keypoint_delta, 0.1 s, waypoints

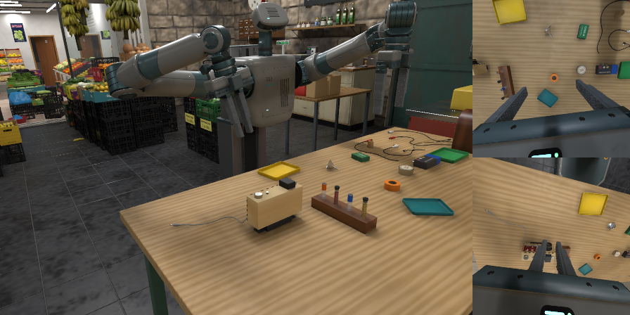R 14 247 894, 27 96 -2, 79 -21 57, 24. L 463 209 979, 0 100 0, 76 0 65, 128. Base. Camera 479, -1 34 94, 100 4 0

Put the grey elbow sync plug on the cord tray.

R478572481554486493551470488 L501500500500501500500500500 B500500500
